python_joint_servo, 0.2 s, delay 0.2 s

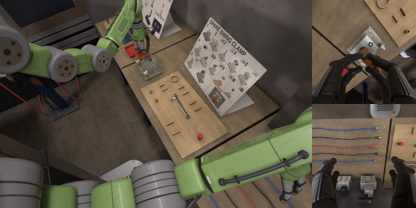R joints 14 10 70 35 115 154 11, 561 -320 270, 0 0 -100, 0 100 0, 126, tips 18 -74 147, 18 74 147, -18 74 147, -18 -74 147. L joints 32 32 11 64 130 135 142, 535 483 144, 0 0 -100, -71 -70 0, 11, tips 18 13 147, 18 -14 147, -18 -12 147, -18 12 146. Torso joints 808. Base. Camera 299 -316 817, 15 53 -83, 88 -46 -14
right.servo_j([0.251, 0.178, 1.227, 0.602, 2.008, 2.681, 0.188])
right.gripper.move(0.126)
right.move_thumb(0.018, -0.074, 0.147)
right.move_index(0.018, 0.074, 0.147)
right.move_middle(-0.018, 0.074, 0.147)
right.move_ring(-0.018, -0.074, 0.147)
left.servo_j([0.563, 0.560, 0.193, 1.109, 2.261, 2.361, 2.476])
left.gripper.move(0.011)
left.move_thumb(0.018, 0.013, 0.147)
left.move_index(0.018, -0.014, 0.147)
left.move_middle(-0.018, -0.012, 0.147)
left.move_ring(-0.018, 0.012, 0.146)
torso.move(0.808)
base.move(0.000, 0.000, 0.000)

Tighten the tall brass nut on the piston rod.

left.servo_j([0.557, 0.610, 0.231, 0.964, 2.328, 2.265, 1.585])
left.gripper.move(0.000)
left.move_thumb(0.018, 0.007, 0.144)
left.move_index(0.018, -0.004, 0.143)
left.move_middle(-0.018, -0.002, 0.143)
left.move_ring(-0.018, 0.002, 0.142)
